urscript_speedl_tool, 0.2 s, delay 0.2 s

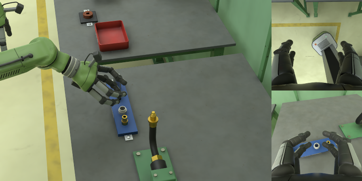R -52 879 979, 83 56 -1, -1 -1 -100, 32, tips 18 -25 146, 18 24 146, -18 24 146, -18 -24 146. L -411 792 1088, 2 100 -1, 16 -1 -99, 126, tips 18 74 147, 18 -74 147, -18 -74 147, -18 74 147. Base. Camera 979, 0 67 75, 100 0 0

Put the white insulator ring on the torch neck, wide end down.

speedl(in_tool([-0.066, 0.000, 0.066, 0.00, 0.00, 0.00]), a=5) # right
rq_move(196) # right
set_thumb([0.000, -0.008, 0.009]) # right
set_index([0.000, 0.013, 0.012]) # right
set_middle([0.000, 0.013, 0.012]) # right
set_ring([0.000, -0.013, 0.012]) # right
speedl(in_tool([0.000, 0.000, 0.000, 0.00, 0.00, 0.00]), a=5) # left
rq_move(0) # left
set_thumb([0.000, 0.000, 0.000]) # left
set_index([0.000, 0.000, 0.000]) # left
set_middle([0.000, 0.000, 0.000]) # left
set_ring([0.000, 0.000, 0.000]) # left
set_base([0.000, 0.000, 0.00])
